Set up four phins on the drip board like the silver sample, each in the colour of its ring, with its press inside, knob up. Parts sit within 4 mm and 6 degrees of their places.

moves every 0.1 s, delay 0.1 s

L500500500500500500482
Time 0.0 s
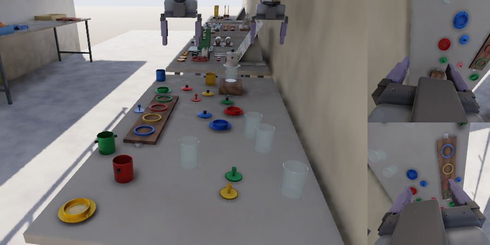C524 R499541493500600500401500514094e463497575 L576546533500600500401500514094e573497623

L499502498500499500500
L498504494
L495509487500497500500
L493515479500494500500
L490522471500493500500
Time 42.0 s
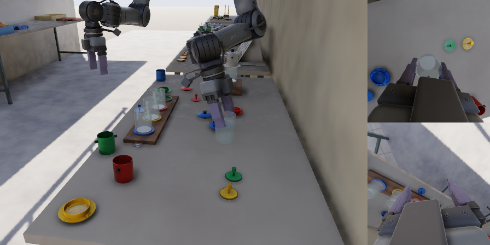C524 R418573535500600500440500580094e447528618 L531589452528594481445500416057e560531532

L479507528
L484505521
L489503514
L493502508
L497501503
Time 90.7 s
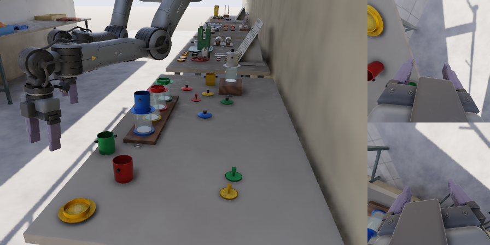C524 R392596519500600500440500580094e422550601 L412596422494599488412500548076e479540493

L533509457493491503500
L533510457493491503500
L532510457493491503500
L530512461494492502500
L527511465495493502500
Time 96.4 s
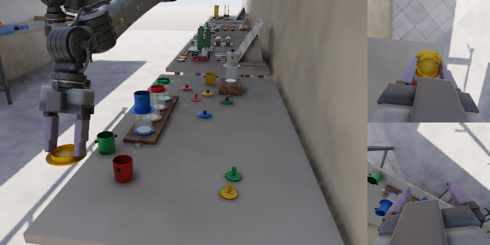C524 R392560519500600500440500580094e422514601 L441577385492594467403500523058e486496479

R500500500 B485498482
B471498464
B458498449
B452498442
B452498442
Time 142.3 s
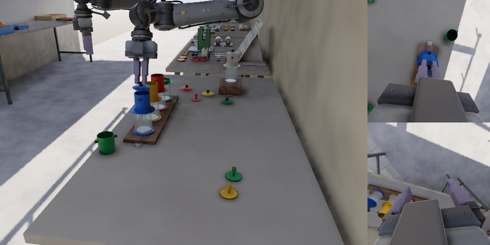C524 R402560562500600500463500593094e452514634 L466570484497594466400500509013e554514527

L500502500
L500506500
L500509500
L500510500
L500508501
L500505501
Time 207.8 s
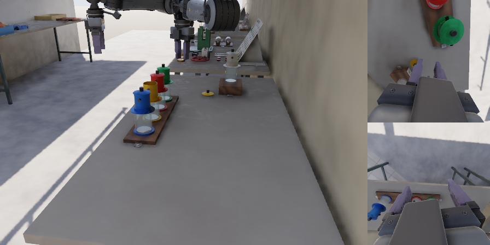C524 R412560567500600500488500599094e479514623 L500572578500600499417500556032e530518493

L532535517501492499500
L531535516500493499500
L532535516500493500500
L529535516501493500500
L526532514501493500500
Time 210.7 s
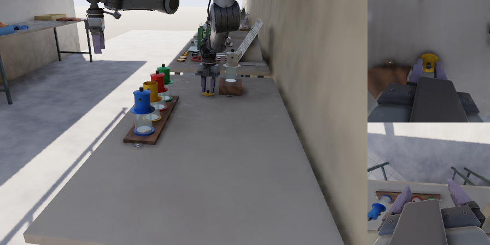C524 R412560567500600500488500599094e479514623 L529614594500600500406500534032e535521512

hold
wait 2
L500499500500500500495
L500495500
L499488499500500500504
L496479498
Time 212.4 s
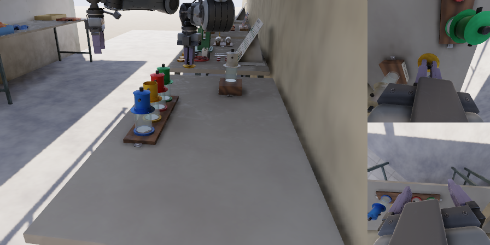C524 R412560567500600500488500599094e479514623 L504575581500600501406500534013e527518494

L476470480
L475480476
L472491471
L470498466
L470501461
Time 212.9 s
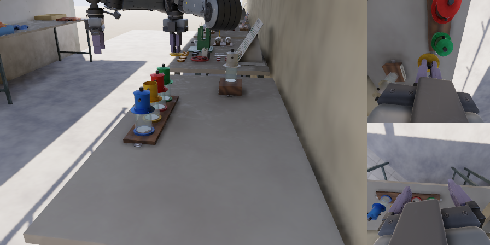C524 R412560567500600500488500599094e479514623 L488561567500600501406500534013e534516489

L472503457
L475503455
L478504453
L481505451
L485505450
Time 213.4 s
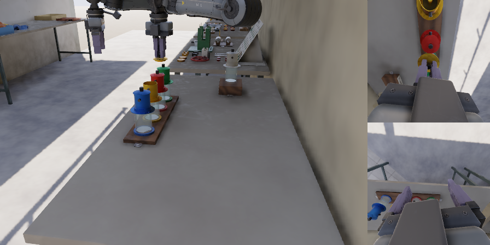C524 R412560567500600500488500599094e479514623 L475562542500600501406500534013e548514492

L488506450
L492509455
L495512461
L497514470
L498515478
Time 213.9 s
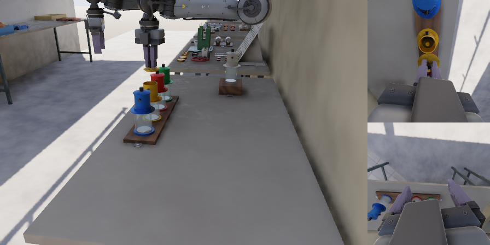C524 R412560567500600500488500599094e479514623 L471566519500600501406500534013e557514502

L499512486
L500508492
hold
hold
L500500500
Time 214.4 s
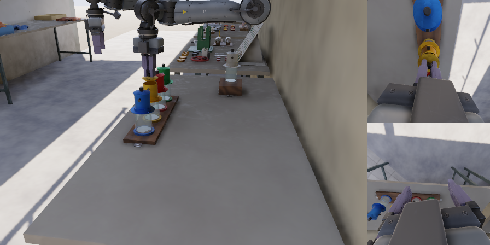C524 R412560567500600500488500599094e479514623 L471571512500600500406500534013e558515510

hold
hold
L500503501
L500506501
L500508500
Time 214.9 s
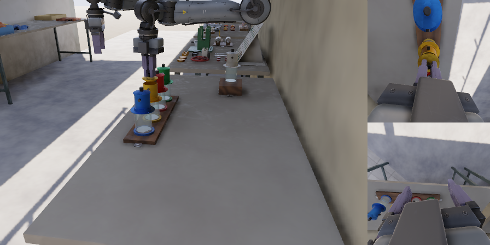C524 R412560567500600500488500599094e479514623 L471572512500600500406500534013e558515511

L500510500
L500508500
L500505500
hold
hold
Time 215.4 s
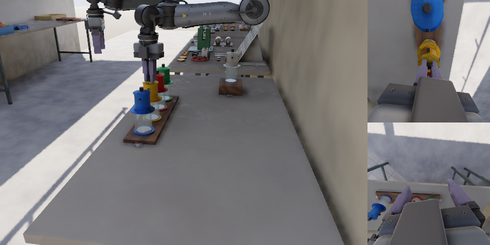C524 R412560567500600500488500599094e479514623 L470576512500600500406500534013e558515515

hold
L500500500500500500540
L500500500500500500540
L500500500500500500540
L500500500500500500540
L500500500500500500540
L499500500500500500532
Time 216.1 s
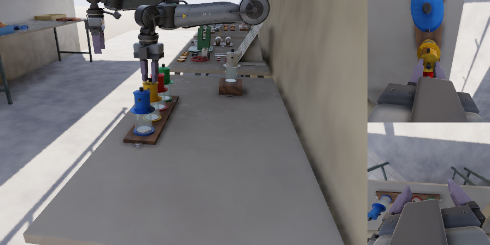C524 R412560567500600500488500599094e479514623 L471576512500600500406500534042e558515515

hold
L500500500
L500497500
L500491500
L502484500
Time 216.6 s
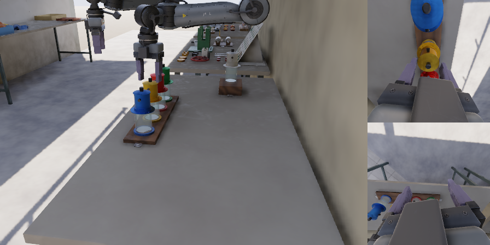C524 R412560567500600500488500599094e479514623 L470575512500600500406500534060e558515514

L505476500
L514475501
L526479503
L532486505
L530491504
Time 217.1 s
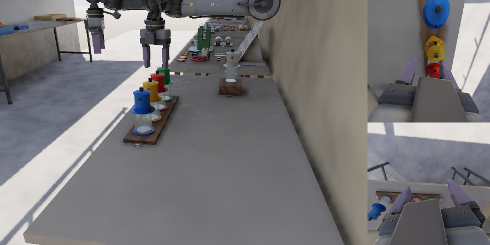C524 R412560567500600500488500599094e479514623 L479563513500600500406500534060e564511504

L523494502
L515497502
L508499501
hold
hold
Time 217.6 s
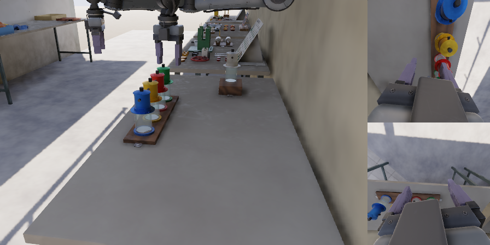C524 R412560567500600500488500599094e479514623 L488561515500600500406500534060e574504501

hold
hold
hold
hold
hold
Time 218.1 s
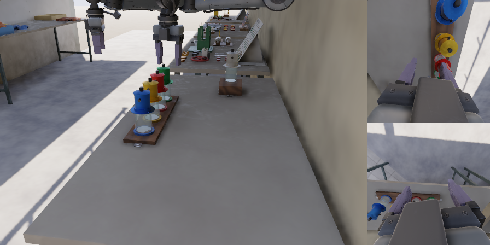C524 R412560567500600500488500599094e479514623 L488561515500600500406500534060e574504501

hold
hold
hold
hold
hold
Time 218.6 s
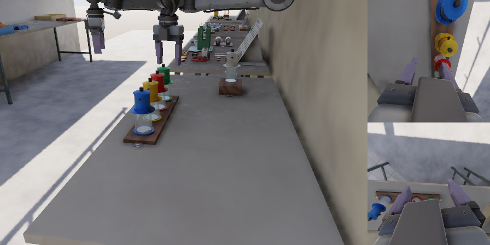C524 R412560567500600500488500599094e479514623 L488561515500600500406500534060e574504501

done
